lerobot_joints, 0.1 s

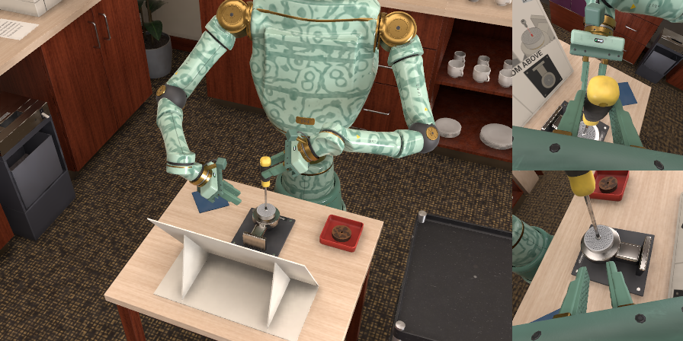R joints 42 36 -46 80 125 -100 128, 436 -155 138, -22 66 -71, 95 31 -1, 24. L joints 45 25 -58 108 85 -61 -2, 416 -65 246, 14 -83 -54, -98 -17 2, 32. Torso joints 457. Base. Camera 1627 203 1342, -73 -18 -66, -22 97 -2
{"right_j1.pos": 41.6, "right_j2.pos": 36.2, "right_j3.pos": -46.0, "right_j4.pos": 80.2, "right_j5.pos": 125.5, "right_j6.pos": -100.2, "right_j7.pos": 128.5, "right_grip.pos": 22, "left_j1.pos": 45.4, "left_j2.pos": 24.9, "left_j3.pos": -58.3, "left_j4.pos": 107.6, "left_j5.pos": 84.5, "left_j6.pos": -61.0, "left_j7.pos": -2.3, "left_grip.pos": 29, "t1.pos": 457.1, "forward.pos": 0.0, "left.pos": 0.0, "turn_left.pos": 0.0}

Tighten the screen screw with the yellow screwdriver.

{"right_j1.pos": 41.8, "right_j2.pos": 36.0, "right_j3.pos": -46.0, "right_j4.pos": 79.7, "right_j5.pos": 125.7, "right_j6.pos": -100.4, "right_j7.pos": 128.4, "right_grip.pos": 22, "left_j1.pos": 46.5, "left_j2.pos": 24.4, "left_j3.pos": -59.1, "left_j4.pos": 104.2, "left_j5.pos": 89.3, "left_j6.pos": -62.1, "left_j7.pos": -8.4, "left_grip.pos": 0, "t1.pos": 456.6, "forward.pos": 0.0, "left.pos": 0.1, "turn_left.pos": 0.0}
